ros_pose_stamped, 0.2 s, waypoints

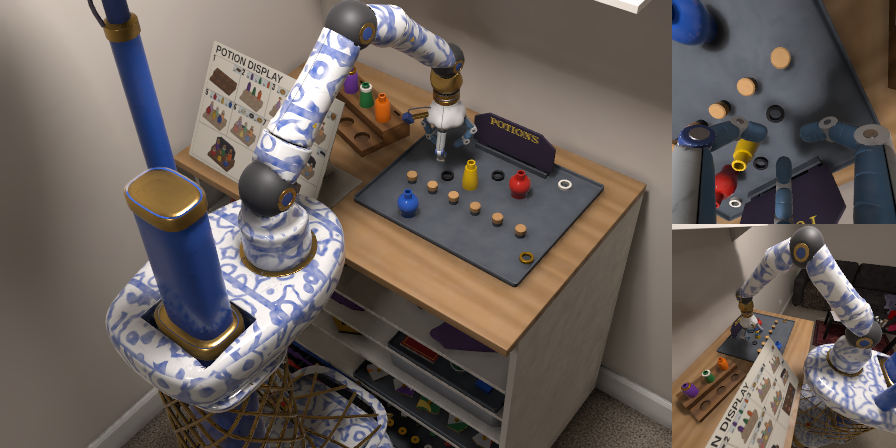R 564 -60 83, 1 0 -100, 92 39 1, 39, tips 0 -28 133, 24 13 133, -24 14 133. Base. Camera -718 -935 1409, 50 49 -71, 65 -76 -7
pose: {position: {x: 0.5636, y: -0.0604, z: 0.0831}, orientation: {x: 0.554, y: 0.832, z: 0.001, w: 0.005}}
gripper: {position: 0.0394}
thumb: {thumb_x: 0.0000, thumb_y: -0.0279, thumb_z: 0.1326}
index: {index_x: 0.0241, index_y: 0.0134, index_z: 0.1325}
middle: {middle_x: -0.0240, middle_y: 0.0137, middle_z: 0.1325}
base: {forward: 0.0000, left: 0.0000, turn_left: 0.000}

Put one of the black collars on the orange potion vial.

pose: {position: {x: 0.5614, y: -0.0750, z: 0.0300}, orientation: {x: 0.542, y: 0.840, z: 0.001, w: 0.005}}
thumb: {thumb_x: 0.0000, thumb_y: -0.0289, thumb_z: 0.1317}
index: {index_x: 0.0243, index_y: 0.0131, index_z: 0.1323}
middle: {middle_x: -0.0242, middle_y: 0.0131, middle_z: 0.1324}
base: {forward: 0.0000, left: -0.0001, turn_left: 0.000}
